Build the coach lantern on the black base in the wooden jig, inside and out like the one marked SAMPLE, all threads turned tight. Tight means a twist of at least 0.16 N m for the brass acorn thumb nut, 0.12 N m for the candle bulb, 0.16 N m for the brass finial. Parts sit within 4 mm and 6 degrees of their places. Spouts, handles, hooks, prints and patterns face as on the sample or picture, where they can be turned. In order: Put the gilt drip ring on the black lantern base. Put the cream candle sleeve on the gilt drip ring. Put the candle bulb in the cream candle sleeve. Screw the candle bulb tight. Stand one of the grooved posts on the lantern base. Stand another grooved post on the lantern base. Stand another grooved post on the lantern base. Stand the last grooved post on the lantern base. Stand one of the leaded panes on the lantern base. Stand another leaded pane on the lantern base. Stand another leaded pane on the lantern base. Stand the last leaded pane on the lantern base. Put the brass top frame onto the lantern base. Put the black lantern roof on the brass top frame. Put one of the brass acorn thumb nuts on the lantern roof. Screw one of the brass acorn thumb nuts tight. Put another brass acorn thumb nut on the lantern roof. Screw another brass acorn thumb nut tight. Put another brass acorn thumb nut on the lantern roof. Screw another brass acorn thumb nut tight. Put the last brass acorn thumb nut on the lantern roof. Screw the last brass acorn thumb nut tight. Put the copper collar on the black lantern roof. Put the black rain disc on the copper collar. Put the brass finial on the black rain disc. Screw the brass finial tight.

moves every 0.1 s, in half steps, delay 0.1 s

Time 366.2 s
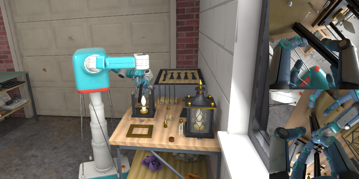C517 R503620660499600501593501465052t500470623i505500622m500536623r493500621e508562587 L506637669465547419591498460058t500527623i526500623m500456623r438500622e466614753

R537502485 L535498485
R539502483 Lr499500500
hold
hold
R541504483 L535498487
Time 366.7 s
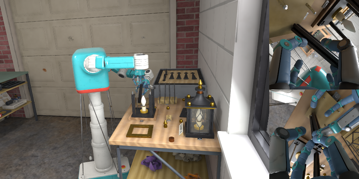C517 R503620660498600501594502466052t500470623i505500622m500536623r493500621e508562587 L507637668465547419590495458058t500527623i526500623m500456623r439500622e467613752

R543504483 L535500485
R546504481 L537500485r499500500
R548504479 L539500485
hold
L537498485
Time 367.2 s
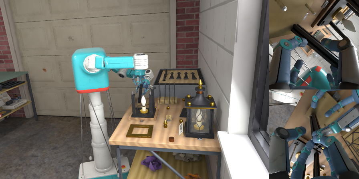C517 R503620660497600501594503466052t500470623i505500622m500536623r493500621e508562587 L507637668464547419590495457058t500527623i526500623m500456623r438500622e468612751

hold
hold
R550504482498500494500 L539500485
R549506484498498494500 L541500487
R551506486498496494500
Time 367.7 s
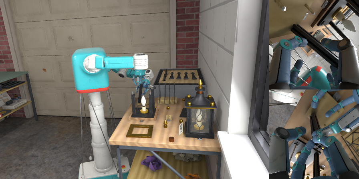C517 R503620660497600501594503467052t500470623i505500622m500536623r493500621e508562587 L507637668464547419590494457058t500527623i526500623m500456623r439500622e468612751

R553506488498496494500 L543500489
hold
hold
R550506482498508494500 L541500485
R548506478498514494500 L539500483
